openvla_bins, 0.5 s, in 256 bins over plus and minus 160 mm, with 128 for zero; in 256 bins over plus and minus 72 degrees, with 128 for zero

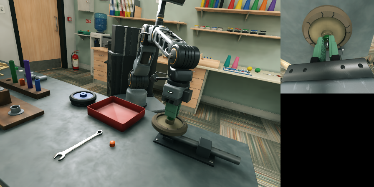R 109 65 532, -11 92 37, 58 -24 78, 12. Base. Camera 366, 11 -92 -38

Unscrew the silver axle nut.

128 128 127 141 31 89 0 128 128 128
